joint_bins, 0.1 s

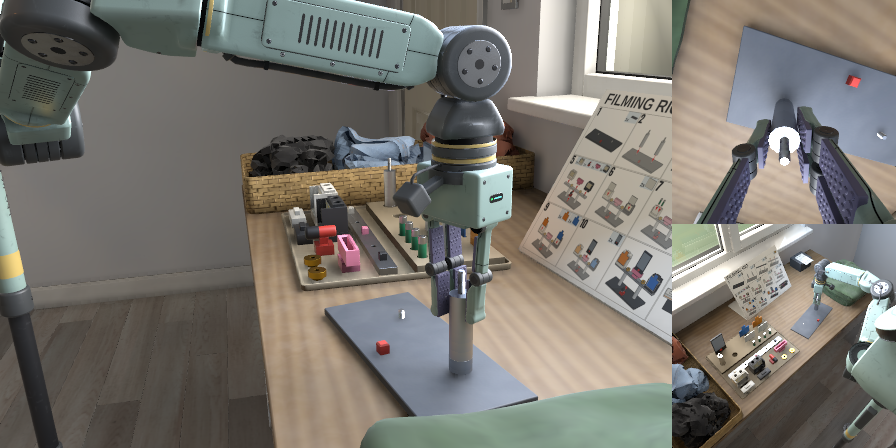R joints 74 113 -109 81 -63 76 155, 703 -345 97, 0 0 -100, -42 91 0, 24. Torso joints 601. Base. Camera 464 -926 376, 17 94 -29, 98 -19 -5

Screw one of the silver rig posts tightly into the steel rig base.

128 128 128 128 128 128 129 31 128 128 128 128
